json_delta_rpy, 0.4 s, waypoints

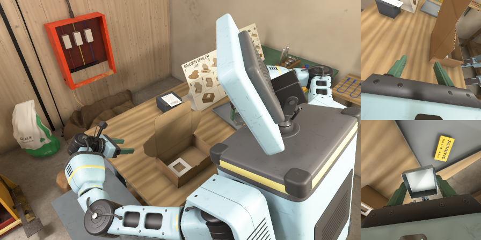R 407 -374 967, 1 0 -100, -46 -89 0, 74. L 593 192 1013, -4 -82 -57, -100 3 4, 70. Base. Camera -104 518 1760, 57 -52 -64, -69 -73 -1

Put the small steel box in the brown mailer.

{"right": {"position": {"x": -0.8, "y": 144.5, "z": 6.6}, "rotation": {"roll": 0.5, "pitch": 0.0, "yaw": 12.1}, "grip": 0.53}, "left": {"position": {"x": 0.1, "y": 0.1, "z": 0.0}}}
